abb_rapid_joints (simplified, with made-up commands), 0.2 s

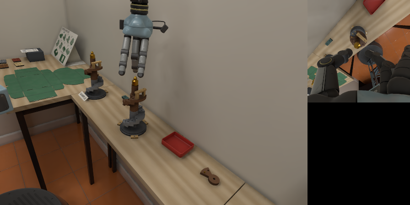R joints 2 21 -41 110 17 55 99, 530 -339 311, 0 0 -100, -87 -50 0, 36, tips 0 -31 176, 30 125 157, 0 29 178, -30 125 157. Torso joints 526. Camera -22 -760 550, 74 44 -50, 55 -83 9
MoveAbsJ [2.5,21.1,-40.6,110.1,16.5,55.0,99.5], v10, fine, tool0;
g_MoveTo 36.0;
Set_thumb [0.0,-30.7,175.6];
Set_index [30.3,124.9,156.8];
Set_middle [0.0,28.6,178.0];
Set_ring [-30.3,124.9,156.8];
Set_torso [526.2];

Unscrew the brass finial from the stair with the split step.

MoveAbsJ [3.2,21.8,-39.0,111.1,17.1,53.0,95.5], v100, fine, tool0;
g_MoveTo 35.7;
Set_thumb [0.0,-31.1,175.7];
Set_index [30.3,124.6,157.0];
Set_middle [0.0,28.4,178.3];
Set_ring [-30.3,124.6,157.0];
